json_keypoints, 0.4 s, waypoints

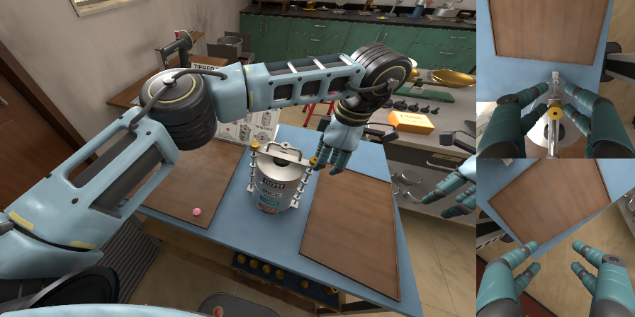R 439 -351 232, 0 0 -100, 74 -67 0, 48, tips 19 -32 131, 19 32 131, -19 33 131, -19 -32 131. L 472 -108 236, 0 0 -100, -100 10 0, 21, tips 19 19 131, 19 -18 131, -19 -21 131, -19 20 131. Base. Head 16 48. Camera 130 19 581, 64 18 -75, 27 -96 0
{"right": {"points": [439.3, -351.6, 351.8, 414.0, -328.3, 231.8, 464.5, -374.5, 231.7], "thumb": [18.6, -32.4, 130.5], "index": [18.6, 32.2, 130.8], "middle": [-18.6, 32.6, 131.0], "ring": [-18.6, -32.4, 130.9]}, "left": {"points": [472.1, -107.2, 355.6, 451.6, -105.5, 235.6, 492.7, -109.6, 235.6], "thumb": [18.5, 19.3, 130.9], "index": [18.6, -18.2, 130.9], "middle": [-18.6, -20.5, 131.2], "ring": [-18.6, 20.0, 130.9]}, "base": [0.0, 0.0, 0.000], "head": [0.276, 0.839]}

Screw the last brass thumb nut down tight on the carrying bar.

{"right": {"points": [439.2, -351.7, 351.8, 413.7, -328.2, 231.9, 464.6, -374.6, 231.8], "thumb": [18.5, -32.6, 130.6], "index": [18.6, 32.4, 130.8], "middle": [-18.6, 33.2, 131.0], "ring": [-18.6, -32.7, 130.8]}, "left": {"points": [472.5, -98.1, 379.1, 448.7, -103.6, 259.1, 496.4, -93.2, 259.1], "thumb": [18.5, 22.5, 131.1], "index": [18.6, -22.6, 131.5], "middle": [-18.6, -22.5, 131.2], "ring": [-18.6, 23.0, 130.9]}, "base": [0.0, 0.1, 0.000]}
